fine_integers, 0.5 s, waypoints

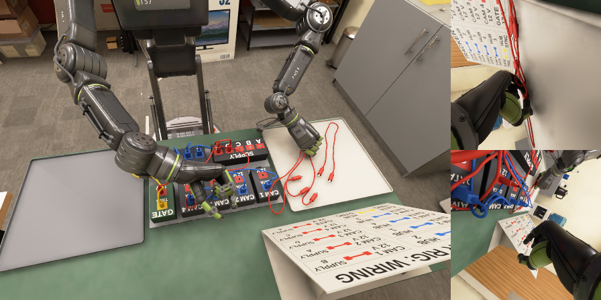R 700 78 165, 83 39 -40, -50 84 -20, 13, tips 15 27 124, 15 67 125, 6 43 74, -10 41 66, -22 39 59. L 480 461 10, -2 77 -64, -100 -3 0, 1, tips 18 -34 106, 19 -58 107, 7 -43 69, -10 -40 61, -21 -40 55. Base. Camera 848 23 625, -54 16 -82, 21 98 5
69975,7850,16532,-6467,18822,1486,1319,1461,2692,12409,1497,6703,12534,604,4319,7444,-980,4054,6561,-2156,3870,5931,47995,46055,950,-17274,16790,8103,147,1776,-3417,10573,1910,-5789,10714,659,-4340,6857,-955,-4014,6089,-2093,-4015,5497,0,0,0

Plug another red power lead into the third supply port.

69960,7852,16560,-6464,18814,1491,1302,1478,2709,12408,1470,6674,12525,595,4321,7455,-985,4052,6552,-2135,3873,5935,47991,46072,3696,-17267,16770,8105,0,1769,-3922,10383,2010,-4989,10414,660,-4345,6365,-952,-4104,5705,-2122,-4093,5168,19,-8,-4
